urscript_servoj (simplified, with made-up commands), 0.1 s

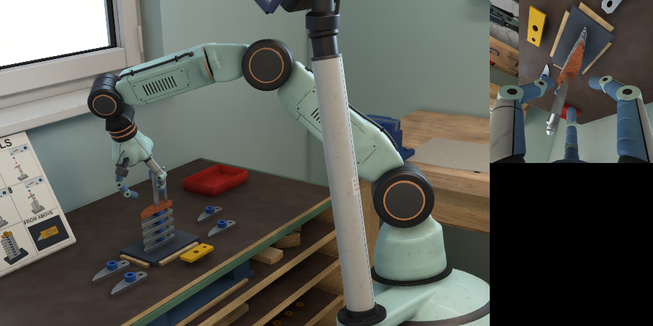R joints -44 32 67 -26 86 36, 447 304 175, 8 -37 -93, 97 22 0, 62, tips 0 -39 146, 34 20 147, -34 20 147. Torso joints 161. Base. Camera -809 1021 707, 74 -59 -32, -63 -77 -4
servoj([-0.7598, 0.5499, 1.1679, -0.4618, 1.5045, 0.6209])
rq_move(143)
set_thumb([0.000, -0.039, 0.146])
set_index([0.034, 0.020, 0.147])
set_middle([-0.034, 0.020, 0.147])
set_torso([0.161])
set_base([0.000, 0.000, 0.0000])

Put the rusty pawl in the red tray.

servoj([-0.7509, 0.5713, 1.2330, -0.4652, 1.4193, 0.6520])
